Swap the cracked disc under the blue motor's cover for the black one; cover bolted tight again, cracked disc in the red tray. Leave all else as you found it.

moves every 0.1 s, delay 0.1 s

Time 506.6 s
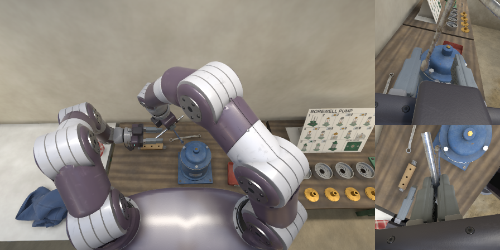C557 R484663350518597516564501423009e510562301 L473683351598518510510500400044e426609320

R505500483500498500500
R505502484
R504504490
R502504496
R501505499
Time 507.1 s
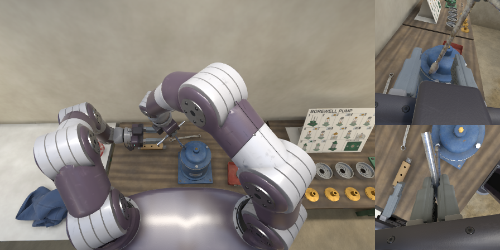C557 R486665344518597516566501425009e510560299 L473683351598518510510500400044e426609321

R501504499
hold
R502500498
hold
hold
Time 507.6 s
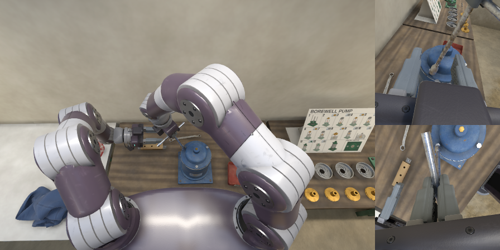C557 R486666344518597517566501425009e510561299 L473683351598518510510500400044e426609321

R502498500
R502497500
R504497501
R505497502
R506498503
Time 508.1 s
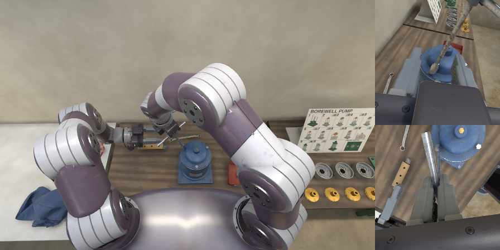C557 R487666344518597516566500425009e511561299 L473683351598518510510500400044e426609320

R506498503501501500500
R504498501502507501500
R502499500503512501500
R501499499502503499500
R501499499499490497500
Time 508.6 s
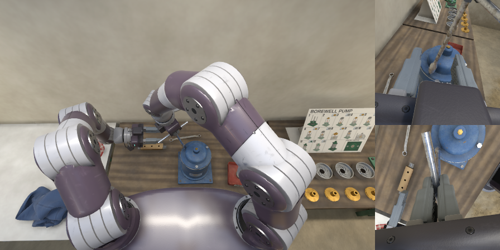C557 R488666345518597516559503419009e511561300 L473683351598518510510500400044e426609320

R502499499497482497500
R503499500497483498500
R507497504497495502500
R512496508496506506500
R515496510496510508500
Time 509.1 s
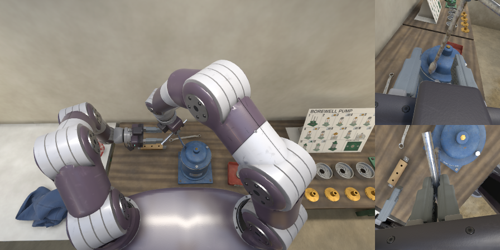C557 R490666347515598514571499430009e513560301 L473683351598518510510500400044e426609321

R514497510496510508500 L503500499
R513498509496503506500 L513501500
R511499508496496504500 L524503501
R509500506497497503500 L534505502
R506500503497501503500 L540506503
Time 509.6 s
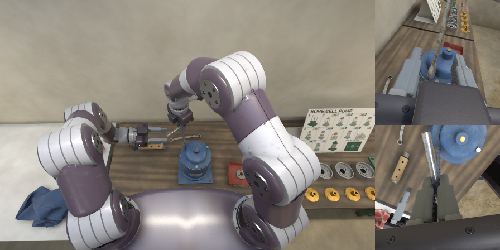C557 R496665352504600504567500426009e520560307 L482684352598518509510500400044e432610322

R504501501498501503500 L542506503
R503501500499500502500 L541506503
R502500499499500502500 L535505502500499499500
L526503501
L514501500
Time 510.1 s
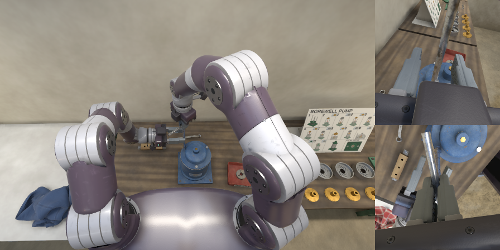C557 R496666353500600501566501425009e521561308 L499687353598517510510500400044e443612325

hold
hold
R500499498499500501500
hold
hold
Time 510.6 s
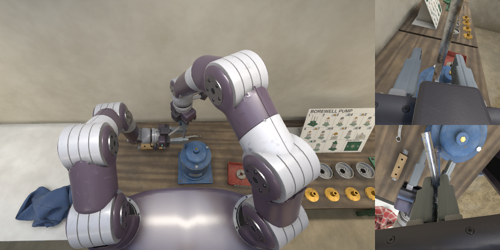C557 R497666353500600501566501425009e521561308 L501688353598517510510500401044e446613325

R500499498500500500511 L501499499500500500465
R500499498
hold
hold
R501498499
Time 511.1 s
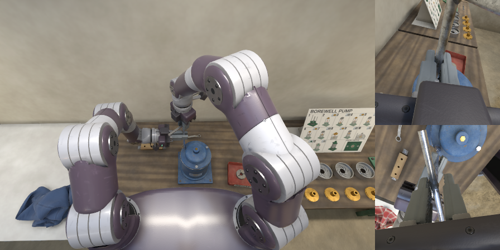C557 R496666353500600501566501425020e521561308 L501688353598517510510499401009e446613325

R501489499
R502481495499502500500
R505483476499508500500
R508491459499514500500
R507496467500511500500
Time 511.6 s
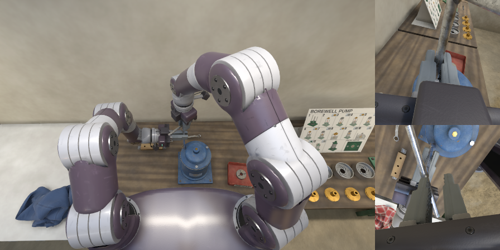C557 R498661346500600500560500420020e523556304 L501688353598517510510499401010e446613325

hold
hold
hold
hold
hold
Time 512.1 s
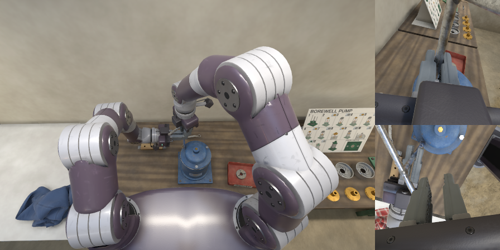C557 R499660341500600500554500416020e524553299 L501688353598517510510499401010e446613325

R500499497 L501499498501500501500
hold
hold
L500499500
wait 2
R504510496500508500480
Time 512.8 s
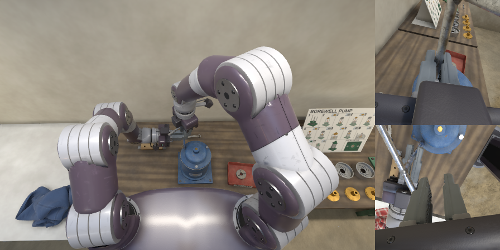C557 R498660341500600500554500416020e524553299 L501688353598517510510499401010e446612325

R504519494500516500500
R491517496500519500500
R475509502500520500500
R464503518500520500500
R465501534500519501500
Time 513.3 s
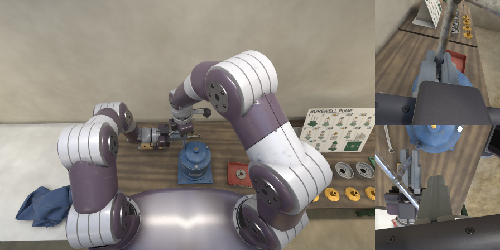C557 R494666341501600500531500405000e520557302 L501688354598518510510499401010e445612325

R482500547500519501500
R505499551501520501500
R531498542501520501500
R547498526501519501500
R553499500501519500500
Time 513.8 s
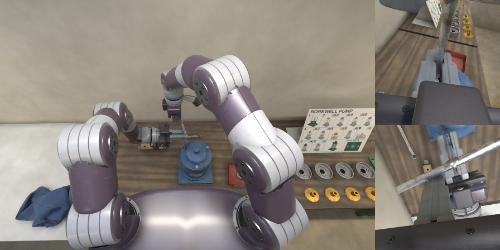C557 R493667363500600499492499400000e521567315 L502688353598518510510499401010e446612325

R549499477501519499500
R532498458501519499500
R510499448500520499500
R485500450499520499500
R465500460499519500500
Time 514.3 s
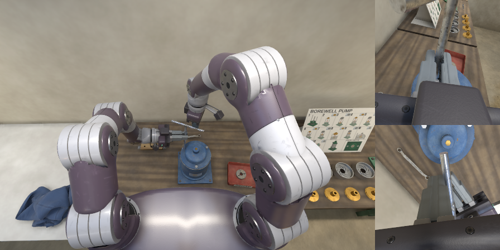C557 R508667348500600501458500409000e526557304 L501688353598518509510499400010e445612326

R452499483499517500500
R448499506499514500500
R458499530499509500500
R475500545
R502499551
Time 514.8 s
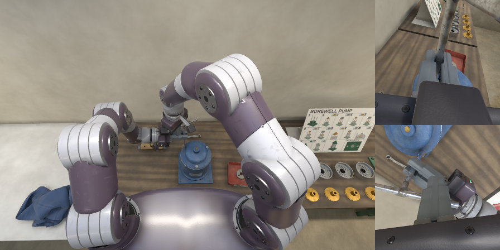C557 R487667349501600500437501422000e515564309 L501688354598518510510499401010e446612326

R525499546
R544498528
R553499507
R549499481
R537499461
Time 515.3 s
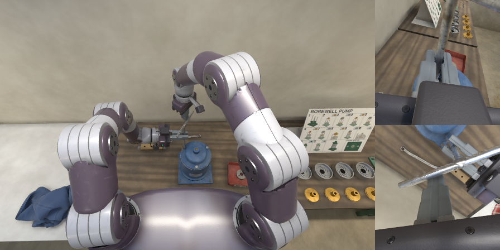C557 R500667364500600499437499422000e523565314 L501688353598518510510499400010e446612325

R514499449
R491499447
R468499460
R453499476
R449500502
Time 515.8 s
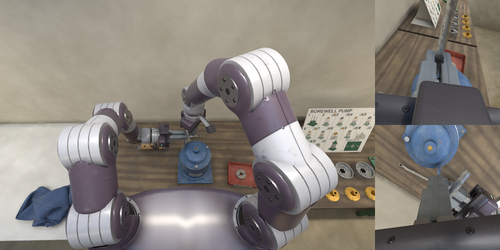C557 R501667342500600501437501422000e522557302 L501688354598518510510499400010e445612326

R454500525
R473499543
R495499551
R521499546
R541499533
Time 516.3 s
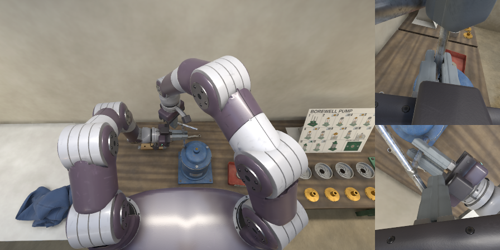C557 R487667358501600499437500422000e517567313 L501688354598518510510499401011e446612325

R552499510
R552498487
R538498465
R520499450
R495500447
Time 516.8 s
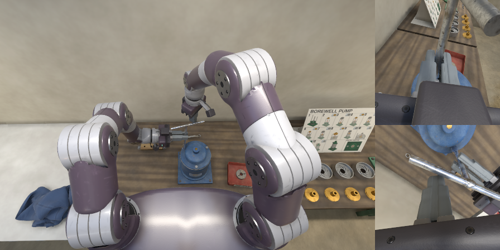C557 R509667356499600501437500422000e528559308 L501688353598518509510499400010e445612325

R473500455
R456500474
R448499496
R453499522
R467499540
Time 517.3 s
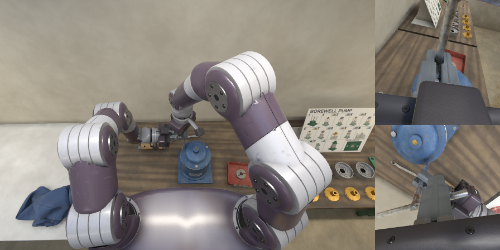C557 R491667343501600500437501422000e517560305 L501688354598518510510499401010e446612326

R492499550
R516499549
R538499535
R551499516
R552499490
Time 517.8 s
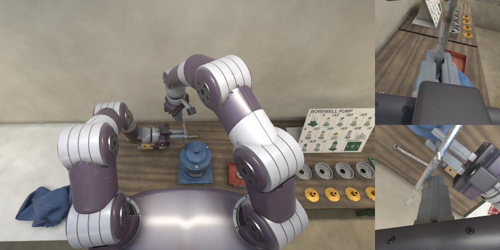C557 R495667364500600499437499422000e522566314 L502688353598518510510499401010e446612325

R544499470
R527499463
R511499467
R502499481
R500500493
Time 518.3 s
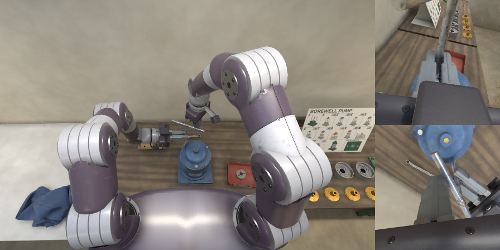C557 R510667351500600500437500422000e528558307 L501688353598518510510499400010e445612326

hold
R501500499
hold
R501499498
R501493500500500500540
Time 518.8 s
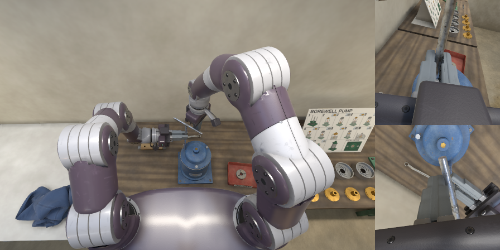C557 R511667351500600500437500422000e528558307 L501688353598518510510499400010e445612325

R501482502500500500540
R492477504500500500540
R477481503500500500514
R468488502
R470494500
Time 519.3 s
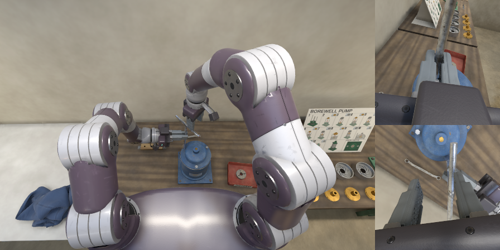C557 R504659352500600500437500422045e526556305 L501688353598518510510499401010e445612326

R479497500
hold
R500500499500500501500
hold
R501499498
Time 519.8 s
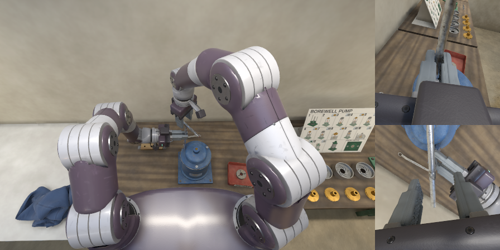C557 R498658353501600500437500422045e524557305 L501688353598517510510499401010e446612325

R502501498500502501500
R504503499500506503500
R507507499500510504500
R508511499500511505500
R506516499500509504500
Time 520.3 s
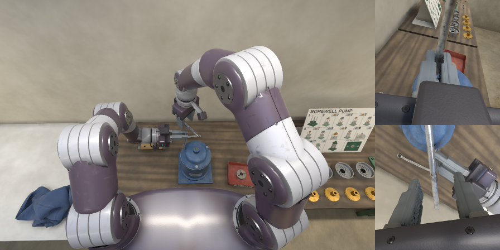C557 R499660353497600500431498427045e525557306 L501688353598517510510499401010e446612325

R503520499
R500517499500501501500
hold
R500501499
hold
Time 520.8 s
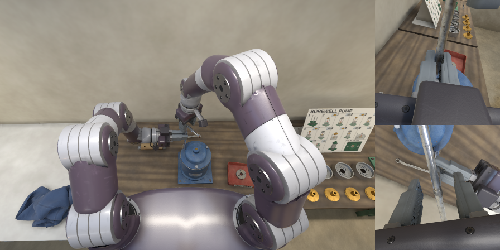C557 R500668353493600500426495433045e525560309 L501688353598518510510499401010e446612325

hold
R501499499500500500460 L501499499501500500534
R501499499500500500460
R500499499500500500473
hold
R498499498500500499500 L493498498
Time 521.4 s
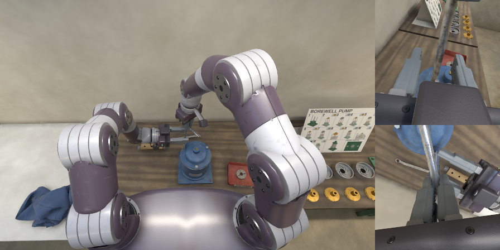C557 R500668353493600500426495433009e525560308 L501688353598517510510500401044e446612325

R495499498500500497500 L482496497
R492499498500500496500 L470494495
R491499499500500496500 L461493492500499500500
R493500499500512497500 L457493487500496500500
R497500499500533499500 L458495481500492500500
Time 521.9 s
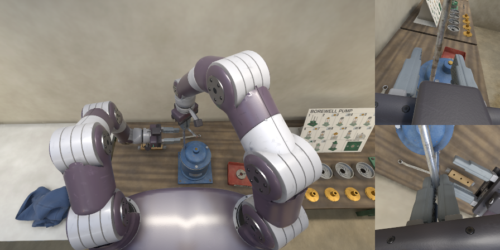C557 R497668353500600500425499434009e521562309 L488685351598517512512500401044e434609322

R500500498501549501500 L461496473500487500500
R502500498501554501500 L464498468500484500500
R502500499500555501500 L466499466500483500500
R501500499500555500500 L466499465499482500500
R501500499500554500500 L466499465499482500500
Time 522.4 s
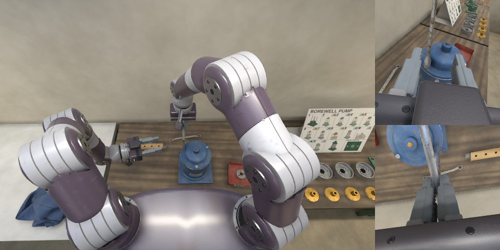C557 R496668353500600500401500517009e521562309 L467684338591517537537500407044e416605307

R501500499500555500500 L465499465500482500500e469499451
R502500499500555501500 L466499465500483500500
R502500499500555501500 L467499465500483500500
R502500499500555500500 L471499469500485500500
R501500499500555500500 L478499477500488500500
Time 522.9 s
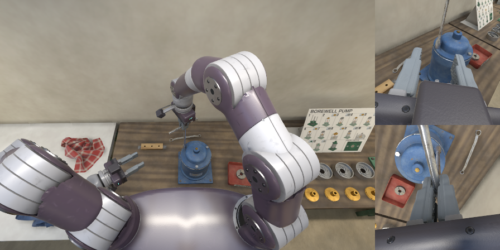C557 R497668353500600500451500587009e521562309 L450684322577517562563500422044e403605286

R502500499500544500500 L486500485499493500500
R502500499500523500500
hold
L502499500500500500500
hold
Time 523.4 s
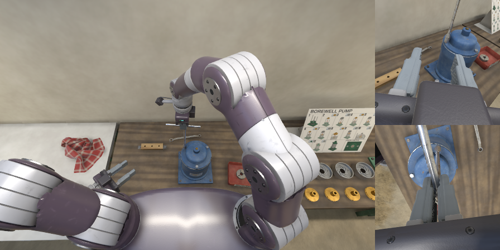C557 R497668353501600501506499600010e521562309 L443684316569517570571500430044e399605274

R502500498500500500500 L501499499500500500512
R501499498500495500500
R501495498500493500500
R501487499500495500500
R500477499500496500500
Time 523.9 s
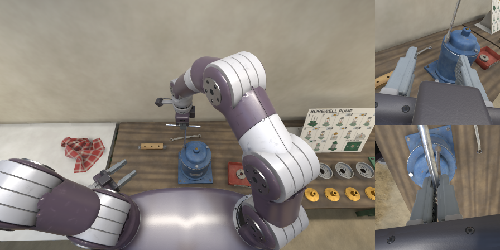C557 R496667353500600501501499600009e521561309 L443684316569517570572499430056e399605275

R498470498500494500500 L501499498
R489471493501490500500
R475481485501486500500
R465491479500483500500
R460496478499482500500
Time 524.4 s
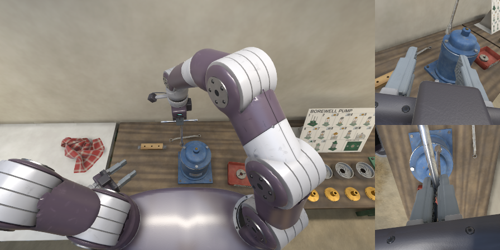C557 R491656350501600501486499599009e521556303 L443684315569517570572499430056e399605274

R460500478499482501500
R461505478500482501500
R465511479500482501500
R469518481500483501500
R476522485499485501500
